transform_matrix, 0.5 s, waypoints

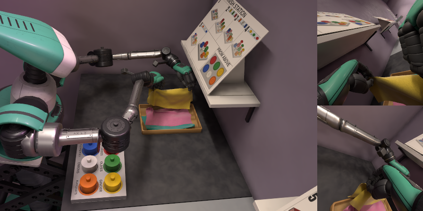R 546 250 924, 17 26 -95, 54 78 31, 0, tips 15 46 121, 20 58 125, 4 59 124, -13 55 122, -28 57 109. L 725 232 938, 35 -47 -81, -46 67 -59, 0, tips 15 -45 122, 21 -56 126, 4 -56 124, -13 -52 122, -27 -54 109. Base. Camera 390 -809 1694, 14 76 -64, 99 -10 10
right matrix: -0.827 0.536 0.170 0.546 0.563 0.785 0.260 0.250 0.006 0.311 -0.950 0.924; gripper: 0.000; thumb: 0.015 0.046 0.121; index: 0.020 0.058 0.125; middle: 0.004 0.059 0.124; ring: -0.013 0.055 0.122; little: -0.028 0.057 0.109
left matrix: -0.816 -0.460 0.350 0.725 -0.577 0.668 -0.469 0.232 -0.018 -0.585 -0.811 0.938; gripper: 0.000; thumb: 0.015 -0.045 0.122; index: 0.021 -0.056 0.126; middle: 0.004 -0.056 0.124; ring: -0.013 -0.052 0.122; little: -0.027 -0.054 0.109
base: 0.000 0.000 0.000

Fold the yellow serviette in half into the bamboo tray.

right matrix: -0.826 0.534 0.180 0.546 0.563 0.781 0.271 0.292 0.004 0.325 -0.946 0.914; thumb: 0.017 0.056 0.117; index: 0.020 0.048 0.121; middle: 0.004 0.057 0.123
left matrix: -0.816 -0.460 0.349 0.723 -0.577 0.668 -0.469 0.281 -0.017 -0.584 -0.811 0.936; thumb: 0.017 -0.059 0.116; index: 0.021 -0.043 0.121; middle: 0.005 -0.053 0.122
